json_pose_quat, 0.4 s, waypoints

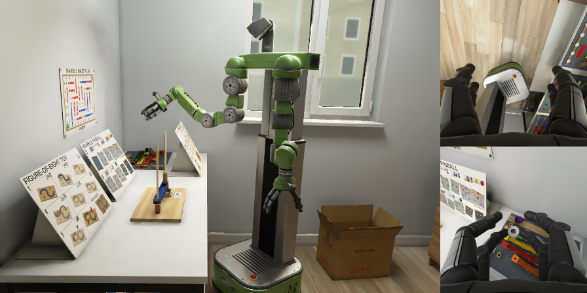R 456 -612 1078, 81 -7 -58, -8 -100 0, 36, tips 18 -26 146, 18 26 147, -18 16 149, -18 -17 149. L 246 397 790, 0 0 -100, 91 -41 0, 126, tips 18 74 147, 18 -74 147, -18 -74 147, -18 74 147. Base. Camera 1231 1304 1350, -56 -80 -22, -82 57 4
{"right": {"position": [0.456, -0.612, 1.078], "rotation": [0.020, 0.888, -0.034, 0.459], "gripper": 0.036, "thumb": [0.018, -0.026, 0.146], "index": [0.018, 0.026, 0.147], "middle": [-0.018, 0.016, 0.149], "ring": [-0.018, -0.017, 0.149]}, "left": {"position": [0.246, 0.397, 0.790], "rotation": [0.001, -0.838, -0.545, 0.000], "gripper": 0.126, "thumb": [0.018, 0.074, 0.147], "index": [0.018, -0.074, 0.147], "middle": [-0.018, -0.074, 0.147], "ring": [-0.018, 0.074, 0.147]}, "base": [0.000, 0.000, 0.000]}

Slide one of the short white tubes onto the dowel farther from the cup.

{"right": {"position": [0.522, -0.483, 1.096], "rotation": [-0.006, 0.887, 0.014, 0.461], "gripper": 0.037, "index": [0.018, 0.026, 0.146], "middle": [-0.018, 0.004, 0.145], "ring": [-0.018, -0.006, 0.145]}, "left": {"rotation": [0.000, -0.838, -0.545, 0.000]}}
